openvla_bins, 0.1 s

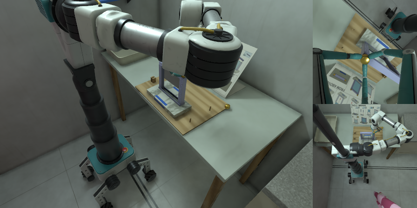R 126 -115 833, 2 73 69, -66 -50 55, 20, tips 0 -15 167, 14 9 167, -15 9 167. Base. Camera 1530, -2 -73 -69

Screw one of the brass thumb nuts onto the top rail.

128 127 128 128 129 129 8 128 126 129 131 129 129 125 130 129 128 128 128
